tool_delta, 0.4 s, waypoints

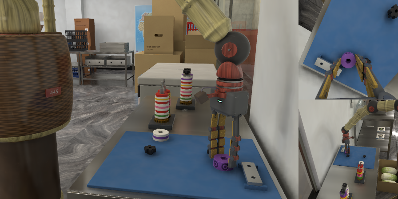R 200 319 655, 0 100 0, -39 0 92, 52. Base. Camera 361, 0 25 97, 100 0 0

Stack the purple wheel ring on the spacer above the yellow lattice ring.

R499514459500500497491 B500500500
